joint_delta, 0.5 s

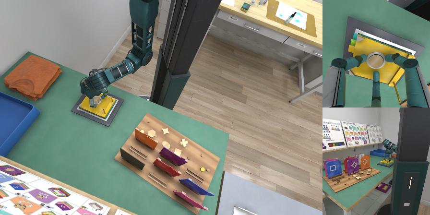R joints -37 -9 116 -41 -98 -107, 323 91 52, 1 -1 -100, -70 72 -1, 50, tips 0 -34 152, 29 16 152, -29 17 152. Torso joints 807. Base. Camera 215 558 863, -25 -39 -89, -95 26 15

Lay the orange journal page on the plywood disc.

R499505533496470475501t500501500i500500500m500500500 B500500500
